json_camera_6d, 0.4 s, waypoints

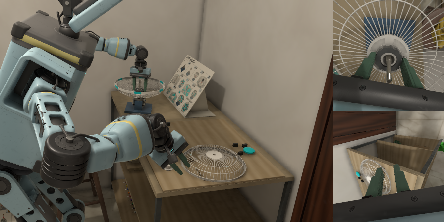R 53 182 1113, 47 66 58, -72 67 -19, 23. L -153 -128 1967, -7 93 37, -98 -13 14, 53. Base. Camera 754, 7 -93 -37
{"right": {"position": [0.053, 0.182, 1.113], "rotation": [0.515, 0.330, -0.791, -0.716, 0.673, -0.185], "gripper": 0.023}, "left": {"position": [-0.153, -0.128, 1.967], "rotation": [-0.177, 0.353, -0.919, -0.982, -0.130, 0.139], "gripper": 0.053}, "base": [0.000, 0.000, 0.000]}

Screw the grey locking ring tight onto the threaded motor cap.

{"right": {"position": [0.053, 0.182, 1.113], "rotation": [0.515, 0.330, -0.791, -0.716, 0.673, -0.185], "gripper": 0.023}, "left": {"position": [-0.153, -0.127, 1.966], "rotation": [-0.867, 0.122, -0.483, -0.492, -0.357, 0.794], "gripper": 0.066}, "base": [0.000, 0.000, 0.000]}
